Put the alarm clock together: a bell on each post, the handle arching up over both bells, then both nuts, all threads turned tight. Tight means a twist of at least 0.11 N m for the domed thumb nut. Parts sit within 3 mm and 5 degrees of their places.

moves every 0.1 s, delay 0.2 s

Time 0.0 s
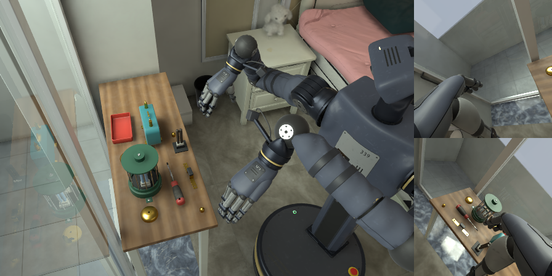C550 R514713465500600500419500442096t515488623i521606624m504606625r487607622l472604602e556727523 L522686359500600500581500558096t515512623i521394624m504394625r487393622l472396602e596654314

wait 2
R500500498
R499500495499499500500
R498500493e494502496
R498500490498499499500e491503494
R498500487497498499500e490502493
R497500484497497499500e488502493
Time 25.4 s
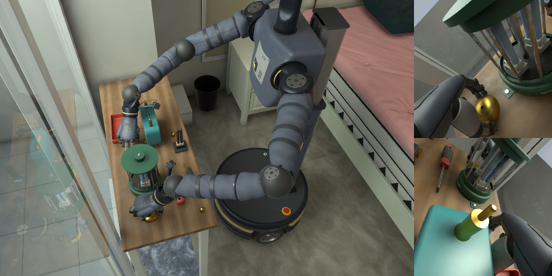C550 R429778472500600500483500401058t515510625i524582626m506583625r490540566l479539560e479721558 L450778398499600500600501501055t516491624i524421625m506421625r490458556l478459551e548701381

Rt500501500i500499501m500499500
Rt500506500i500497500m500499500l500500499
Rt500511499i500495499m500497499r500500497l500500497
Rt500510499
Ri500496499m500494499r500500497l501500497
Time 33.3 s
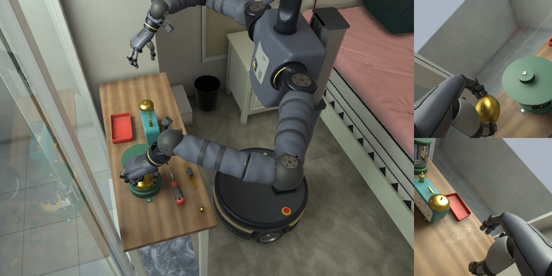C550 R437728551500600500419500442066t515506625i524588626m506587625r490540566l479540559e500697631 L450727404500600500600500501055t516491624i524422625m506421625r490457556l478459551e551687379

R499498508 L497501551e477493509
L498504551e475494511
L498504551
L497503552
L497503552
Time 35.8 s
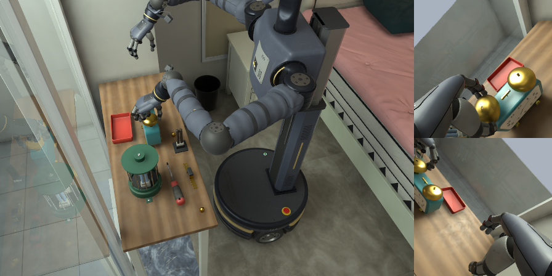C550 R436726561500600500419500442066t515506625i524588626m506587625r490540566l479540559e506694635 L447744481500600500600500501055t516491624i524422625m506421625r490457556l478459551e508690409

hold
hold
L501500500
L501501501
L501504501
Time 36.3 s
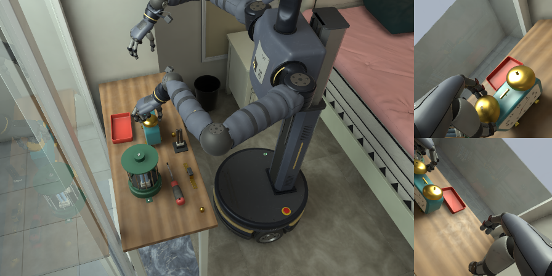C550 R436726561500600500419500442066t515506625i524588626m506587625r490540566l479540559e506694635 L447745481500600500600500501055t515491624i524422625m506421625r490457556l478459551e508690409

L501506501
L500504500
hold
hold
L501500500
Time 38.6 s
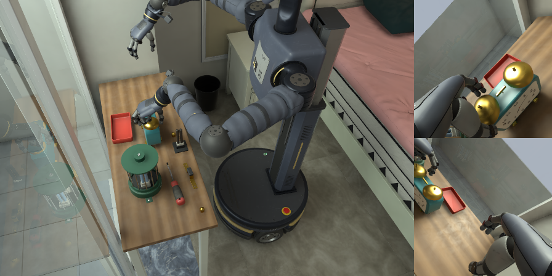C550 R436726561500600500419500442066t515506625i524588626m506587625r490540566l479540559e506694635 L447749482500600500600500501067t515495624i524413626m506413625r490459560l479461554e508693409

L508463492500494500500r500499503l500500504e505479494
L516475483500492500500r500500502l500500503e511484487
L525498473500492500500e519498478
L531517466500492499500r500500501e525507473
L533523464500493499500e530510470
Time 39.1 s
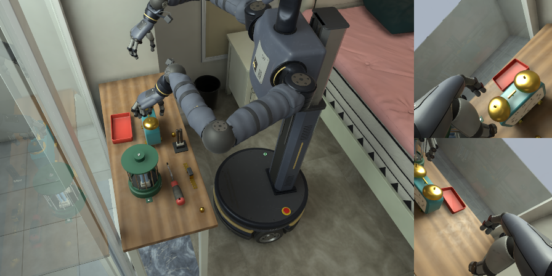C550 R436726561500600500419500442066t515506625i524588626m506587625r490540566l479540559e506694635 L450735478499600500600501508066t515494624i524413625m506413625r490460565l478461559e511685406

L533523465500493500500e531510473
L533522466500493500500
L533522466500493499500
L533523466500493499500
L533523466500493500500
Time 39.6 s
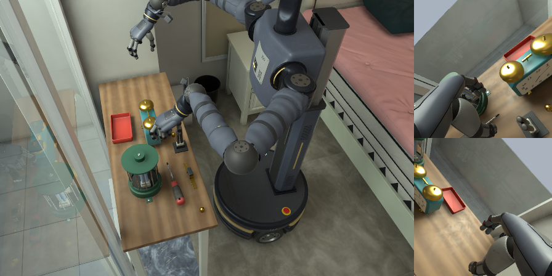C550 R436726561500600500419500442066t515506625i524588626m506587625r490540566l479540559e506694635 L467746459499600500598501522066t515494624i524413625m506413625r490460566l478461559e527690391

L532522466499493500500
L527522472499494499500
L517522483500496499500e520505494
L507517492500498500500e508503498
L502508498
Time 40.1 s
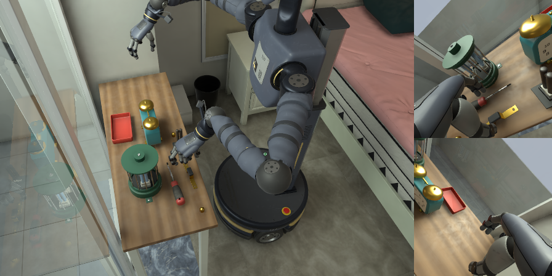C550 R436726561500600500419500442066t515506625i524588626m506587625r490540566l479540559e506694635 L484758442500600500594500534066t515494624i524413625m506413625r490460566l478461559e548696381

L500502500
hold
hold
L500509500t500491500i500508500m500508500
L500517500t500487500i500512500m500512500
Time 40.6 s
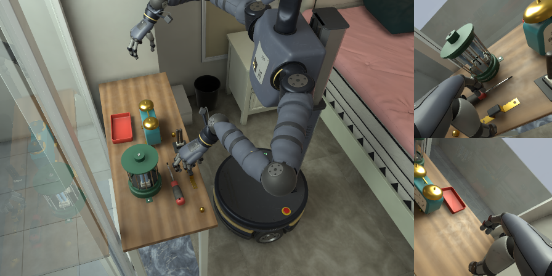C550 R436726561500600500419500442066t515506625i524588626m506587625r490540566l479540559e506694635 L486762440500600500593500536066t515494624i524413625m506413625r490460566l478461559e550697380

L500520500t500488500i500512500m500512500
L500518500t500489500i500511500m500511500
L500514500t500496500i500506500m500505500
L500509500t500498500i500504500m500504500
L500504500t500497500
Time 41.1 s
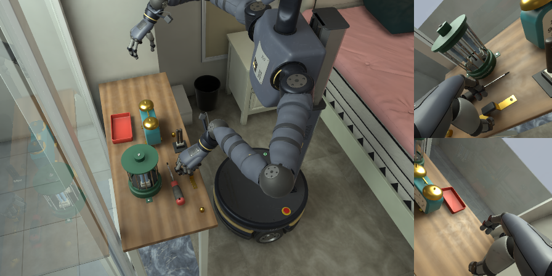C550 R436726561500600500419500442066t515506625i524588626m506587625r490540566l479540559e506694635 L486769440500600500593500536042t515482624i524425626m506425625r490460566l478461559e549700381

Li500503499m500503499r500500499
Lt500498500i500501500m500501500r499500500
Lt500499500r500500501
Lt500496500i500503500m500503500r500500501
Lt500495500i500505500m500505500
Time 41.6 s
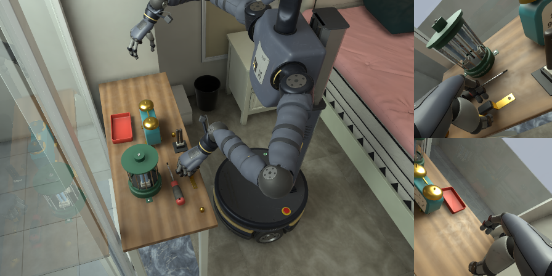C550 R436726561500600500419500442066t515506625i524588626m506587625r490540566l479540559e506694635 L486773440500600500593500536030t515476624i524431625m506431625r490460566l478461559e548701381

Lt500495500i500505500m500505500
Lt500495500i500505500m500505500
Lt500496500i500505500m500505500
Lt500496500i500505500m500505500
Lt500495500i500505500m500505500
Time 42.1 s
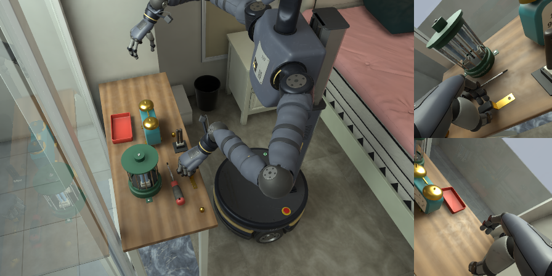C550 R436726561500600500419500442066t515506625i524588626m506587625r490540566l479540559e506694635 L486773440500600500593500536018t515470624i524437625m506437625r490460566l478461559e548701381

Lt500498499i499501499m500501499
Lt500495498i499502499m500501499r500500498l501500499
Lr500500497l501500497
Lt500493498i500503499m500503499
Lt501494499i500504499r500500497
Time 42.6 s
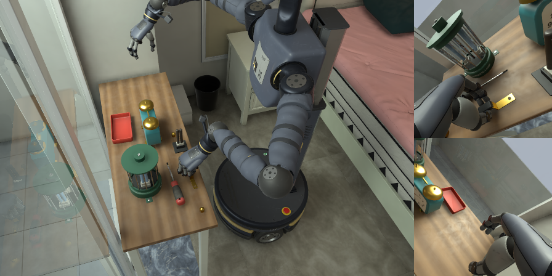C550 R436726561500600500419500442066t515506625i524588626m506587625r490540566l479540559e506694635 L486772440500600500593500536015t515469625i524440625m506440625r490460566l478461559e548701381

Ll500499498
L500499500
L500491500r500499498
L500480500
L500467500e504484497
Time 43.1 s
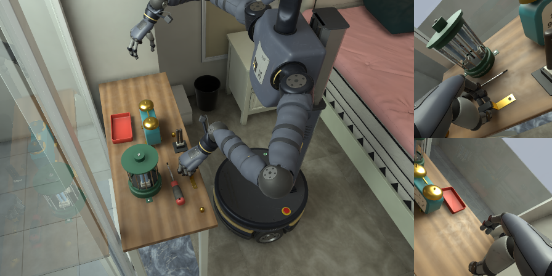C550 R436726561500600500419500442066t515506625i524588626m506587625r490540566l479540559e506694635 L486772440500600500593500536014t515469624i524440625m507440625r490460562l479460555e548701381

L500456500e506481496
L499449500500501500500e506479497
L498448503500502499500e502480498
Re500499500 L490452512500502500500e486481504
L481460522500502500500e468483512
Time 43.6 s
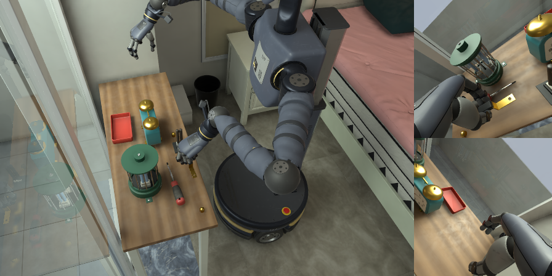C550 R436726561500600500419500442066t515506625i524588626m506587625r490540566l479540559e506694635 L486751440499600500594500535014t515468624i524440625m507440625r490459561l479460555e551693379

L472474531e453487520
L467486538500502499500e447492526
L464493541e448493529
L465496540500501500500e452494533
L465495540500501501500
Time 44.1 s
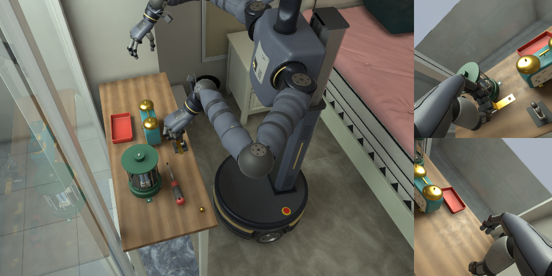C550 R436726561500600500419500442066t515506625i524588626m506587625r490540566l479540559e506694635 L473735455500600500595500532014t515468624i524440625m507440625r490459561l479460555e534685387

L465495541500502501500
L465496541
L465496540500502501500
L465496540e471496542
L466496538e476496539
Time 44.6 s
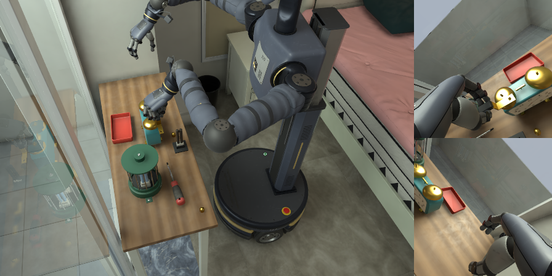C550 R436726561500600500419500442066t515506625i524588626m506587625r490540566l479540559e506694635 L454733477500600500596500529014t515468624i524440625m507440625r490459561l479460555e510684407

L474501529501501501500e483500531
L484507518
L492506507
hold
L500500499500500500500
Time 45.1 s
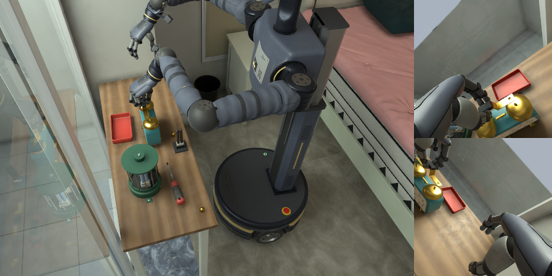C550 R436726561500600500419500442066t515506625i524588626m506587625r490540566l479540559e506694635 L441734493500600500596500528014t515468624i524440625m507440625r490459561l479460555e499683425

L501500500
L502500500
L507502501
L511504502500499500500
L509503502
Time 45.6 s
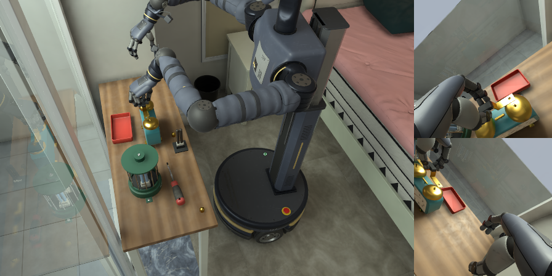C550 R436726561500600500419500442066t515506625i524588626m506587625r490540566l479540559e506694635 L441734493500600500596500528014t515468624i524440625m507440625r490459561l479460555e499684426

hold
hold
hold
L499500500500499500500
L499501500
L500504500500499500500
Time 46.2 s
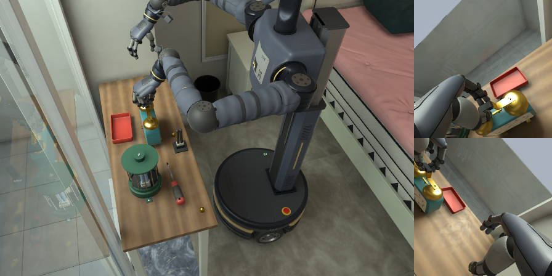C550 R436726561500600500419500442066t515506625i524588626m506587625r490540566l479540559e506694635 L444735494500600500596500529014t515468624i524440625m507440625r490459561l479460555e499684425

L500507500
L500508500
L500508500
hold
hold
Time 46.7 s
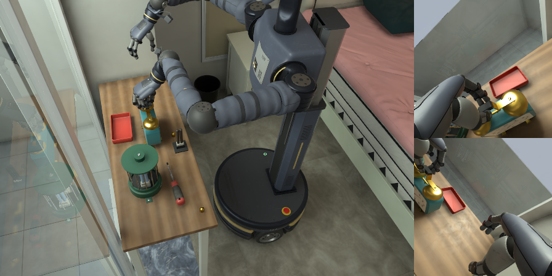C550 R436726561500600500419500442066t515506625i524588626m506587625r490540566l479540559e506694635 L443738494500600500595500530014t515468624i524440625m507440625r490459561l479460555e499686426

hold
Rt500502500i500496500m500496500 Lt501496499i499502499
Rt500510500i500489500m500488500 Lt500498500i500501500m500501500
Ri500489500m500488500 Lt500501500i500499500m500499500
Rt500510500i500488500m500488500 Lt500502500i500498500m500498500
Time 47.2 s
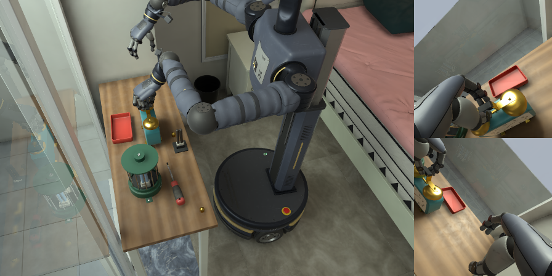C550 R436726561500600500419500442066t515506625i524587626m506587625r490540566l479540559e506694635 L443739494500600500595500530014t515469624i524440625m507440625r490459561l479460555e499686426

Rt500509500i500494500m500494500 Lt500503500i500496500m500496500
Rt500508500i500494500m500495500 Lt500504500i500495500m500495500
Rt500503499i499497499m500497499r500500499 Lt500506500i500492500m500492500r500500502l500500502
Rt500502500i500498500m500499500 Ll500501503
Rt500501500 Lr500500503
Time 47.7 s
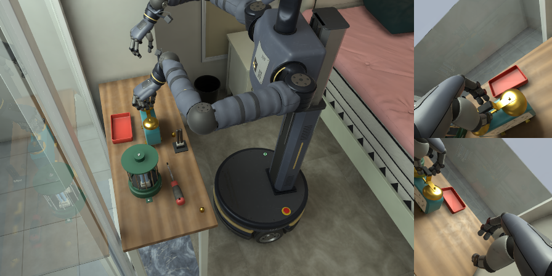C550 R436726561500600500419500442035t515522625i524571626m506571626r490540566l479540559e506694635 L443739494500600500595500530023t515473625i524435625m507435625r490459561l479460555e499686426

Ll500501503
Rr500500501 Lr500500502
Lr500500502
L501498499
L502488497l501500500
L505479491
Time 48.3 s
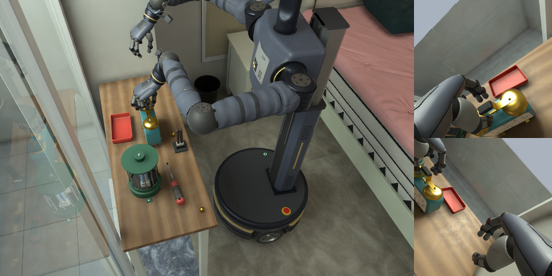C550 R436726561500600500419500442033t515523625i524570626m506571626r490540566l479540559e506694635 L443739494500600500595500530032t515477625i524430625m507430625r490459565l478461559e499686426

L514485477500498500500e512490477
R502500497500501500500 L523499463500496500500e519495466
R507503486500504500500 L527507455500496500500
R513507472500508500500 L527509454500496500500
R518510461501512500500 L526509455500496500500
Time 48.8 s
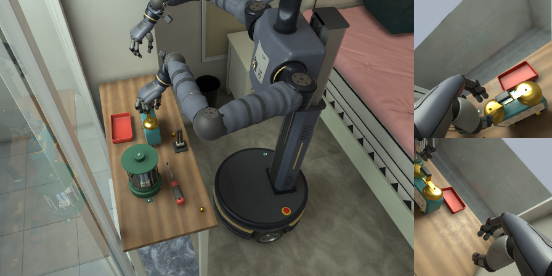C550 R436726560500600500418500443033t515523625i524570626m506571626r490540566l479540559e506694635 L450734482500600500594500533032t515477625i524430625m507430625r490459566l479461559e503683417

R521511454500514500500 L526510456500496499500
R523512451500515500500 L527510457500496499500e535503467
R523512450500515500500 L527509456499496499500e539502467
R523512450500515500500 L527509456499497500500e543503469
R523512450500515500500 L526510456500497500500
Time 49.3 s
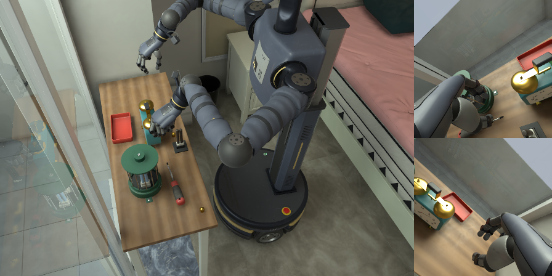C550 R446732538500600500407500464032t515523625i524570626m506571626r490540566l479540559e495697625 L465739458500600500592500540032t515477625i524430625m507430625r490459566l479461559e521686396

R523512451500515500500 L526509456500496499500
R524512451500515500500 L527509456500496499500
R524513451500515500500e480507434 L527509456500496500500
R523516452500515500500e484494436 L527510457500496500500
R521524456500516500500e489486439 L527509456500496500500
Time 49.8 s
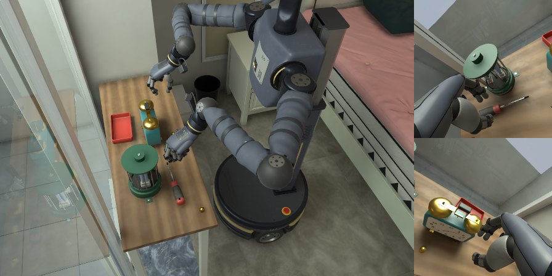C550 R459738511500600500400500491032t515523625i524570626m506571626r490540566l479540559e478702597 L479744434500600500589500546032t515477625i524430625m507430625r490459566l479461559e546689381

R517533463500518500500e495488442 L527510456500496500500
R512542475500518500500e499494454 L526512458500496500500
R507548486500517500500e503510466 L524518461500496500500
R502542495500513500500e504520482 L519529468499496500500
R500532499499509500500e504518491 L513537478499495500500
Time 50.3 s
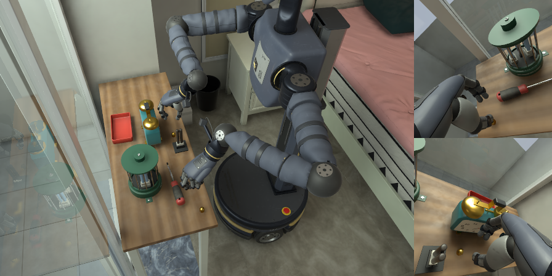C550 R468756491500600501403499522032t515523625i524570626m506571626r490540566l479540559e473699565 L493750410500600501585500553032t515477625i524430625m507430625r490459566l479461559e577691376

R500518501499505500500e502510497 L507536489500496500500
Re501504499 L502528497
L500515500500499500500
R500499500
hold
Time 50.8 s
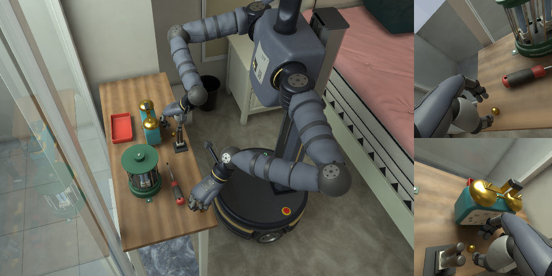C550 R468767491500600500406500534032t515523625i524570626m506571626r490540566l479540559e475706559 L497767402500600500582500558032t515477625i524430625m507430625r490459566l479461559e584692376

hold
L500500500
hold
R500504500 L500505500
R499513500 L500513500
R499519500 L500518500
R499519501 L500519500
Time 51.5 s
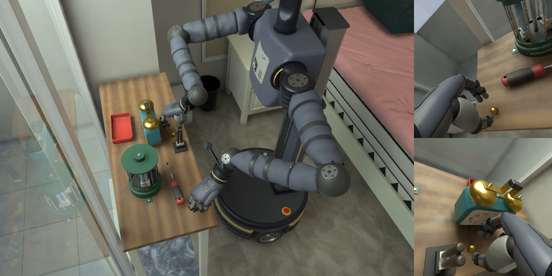C550 R468768491500600500406500534032t515523625i524570626m506571626r490540566l479540559e475706559 L497768402500600500581500558032t515477625i524430625m507430625r490459566l479461559e583692376

R500516500 L500516500
R501512501 L500512500
R501507500 L500507501
R500503500 L500503500
hold
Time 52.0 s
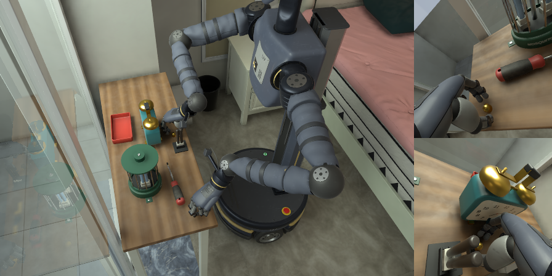C550 R468777491500600500406500533032t515523625i524570626m506571626r490540566l479540559e476711559 L497777402500600500581500558032t515477625i524430625m507430625r490459566l479461559e579694376

hold
hold
Rt500506500i500494500m500494500 Lt500494500i500505500m500505500
hold
Rt500506500i500494500m500494500 Lt500494500i500505500m500505500
Rt500506500i500494500m500494500 Lt500494500i500505500m500505500
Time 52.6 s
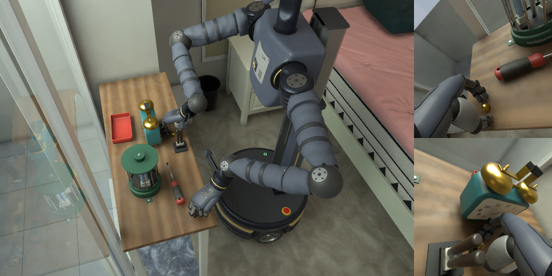C550 R468777491500600500406500534030t515524625i524569626m506570626r490540566l479540559e476712559 L497778402500600500581500558030t515476625i524431625m507431625r490459566l479461559e579694376

Ri500494500m500494500 Lt500495500i500505500m500505500
Rt499505500i500494500m500494500 Lt500495500i500505500m500505500
Rt499506500i500493500m500494500 Lt500494500i500505500m500505500
Rt500501499i499498499m500497499 Lt500499500i500505500m500501500
Rt501506498i499497498r500500499 Li500506500
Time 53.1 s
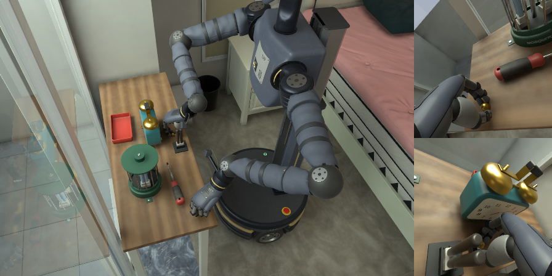C550 R468777491500600500406500534013t515532625i524560626m506560626r490540566l479540559e476712559 L497777402500600500581500558014t515468625i524439625m507439626r490459566l479461559e579694376

Rt501508497m500497498r500500497l500500498 Lt500494498i499502499m499503498
Rm500498499 Lt501491498m499505499r500500498l500500498
Ri499497499r500500497l501500497 Lm500504499r500500497
Ri499496499r500500497 Li499502499l500500497
Rm500497498r500500497l501501498 Lt500494498r500500497
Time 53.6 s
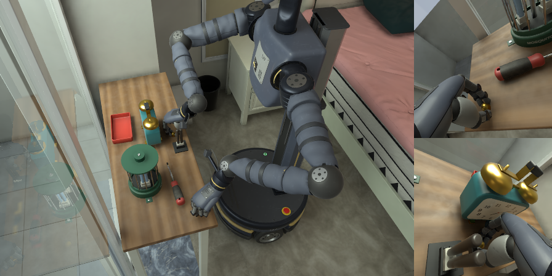C550 R468777491500600500406500534010t515533624i524559625m506559626r490540564l478540558e476712559 L497777402500600500581500558011t515467625i524442626m506440625r490459565l479461559e579694376

Ll500499498
Rr500501498l500501498
hold
R500495500
R500487500
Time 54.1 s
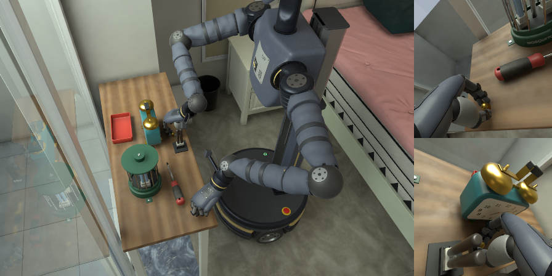C550 R468777491500600500406500534010t516534624i524559625m506559625r490540561l479541555e476712559 L497777402500600500581500558011t515466625i524442625m507440626r490459561l479460556e579694376

R500478501500498500500e496485502 Lt500493498r500499499l500500499
R500471501500496500500
R500469500500491500500
R500470500500486500500
R500471500500483500500
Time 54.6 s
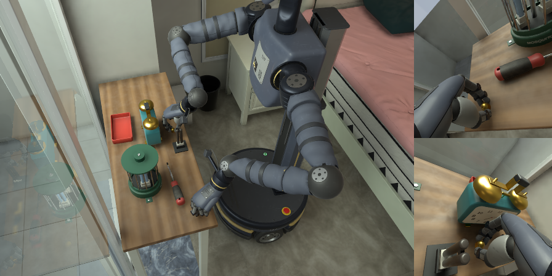C550 R468769491500600500405500531010t516534624i524559625m506559625r491541560l479541554e475706560 L497778402500600500581500558010t515466625i524442625m507440626r490459560l478460555e579694376

R500472500501482500500 Li500503499r500500499
R499473501500482500500e497476518 Lm499505498
R498473501500482499500e498479521 Ll501500499
R495475503500482499500e500483521 Lt500492498i499503499
R492477504500482500500e501483525
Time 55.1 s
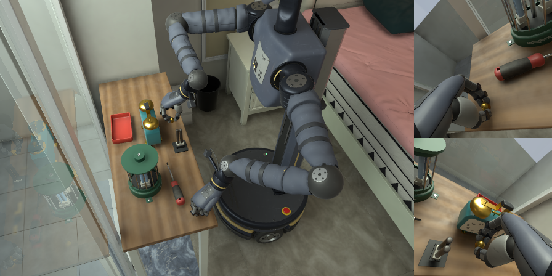C550 R468753491499600500400499501010t516534624i524559625m506559625r491541560l479541554e473695568 L497778402500600500581500558010t515466625i524442625m506440626r490458560l478460555e579694376

R490479506500482500500
R488480507500482500500
R486483508500482500500
R483485510500482500500
R480486511500482499500
